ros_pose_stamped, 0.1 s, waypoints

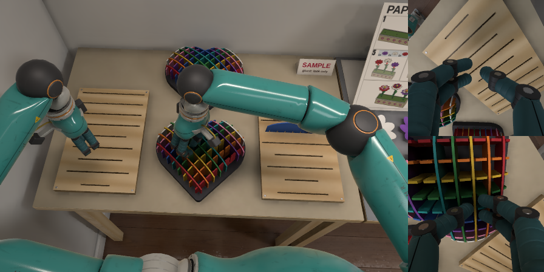R 399 238 100, -7 6 -100, -77 63 9, 6, tips 0 -12 144, 12 11 146, -12 11 146. L 358 481 141, 1 0 -100, 64 77 1, 10, tips 0 14 146, 12 -13 146, -12 -13 147. Base. Camera 58 170 819, 46 5 -89, 12 -99 1
right_pose: {position: {x: 0.3992, y: 0.2380, z: 0.1004}, orientation: {x: 0.429, y: -0.902, z: -0.043, w: 0.017}}
right_gripper: {position: 0.0056}
right_thumb: {thumb_x: 0.0000, thumb_y: -0.0120, thumb_z: 0.1443}
right_index: {index_x: 0.0115, index_y: 0.0107, index_z: 0.1456}
right_middle: {middle_x: -0.0115, middle_y: 0.0107, middle_z: 0.1460}
left_pose: {position: {x: 0.3581, y: 0.4812, z: 0.1413}, orientation: {x: 0.340, y: 0.940, z: 0.003, w: 0.005}}
left_gripper: {position: 0.0097}
left_thumb: {thumb_x: 0.0000, thumb_y: 0.0139, thumb_z: 0.1457}
left_index: {index_x: 0.0115, index_y: -0.0128, index_z: 0.1463}
left_middle: {middle_x: -0.0115, middle_y: -0.0129, middle_z: 0.1465}
base: {forward: 0.0000, left: 0.0000, turn_left: 0.000}

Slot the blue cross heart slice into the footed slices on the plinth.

right_pose: {position: {x: 0.3997, y: 0.2355, z: 0.1099}, orientation: {x: 0.429, y: -0.902, z: -0.043, w: 0.017}}
right_gripper: {position: 0.0093}
right_thumb: {thumb_x: 0.0000, thumb_y: -0.0138, thumb_z: 0.1451}
right_index: {index_x: 0.0115, index_y: 0.0127, index_z: 0.1466}
right_middle: {middle_x: -0.0115, middle_y: 0.0124, middle_z: 0.1464}
left_pose: {position: {x: 0.3582, y: 0.4813, z: 0.1417}, orientation: {x: 0.340, y: 0.940, z: 0.003, w: 0.005}}
left_gripper: {position: 0.0099}
left_thumb: {thumb_x: 0.0000, thumb_y: 0.0136, thumb_z: 0.1458}
left_index: {index_x: 0.0115, index_y: -0.0128, index_z: 0.1462}
left_middle: {middle_x: -0.0115, middle_y: -0.0125, middle_z: 0.1465}
base: {forward: -0.0002, left: 0.0007, turn_left: 0.001}
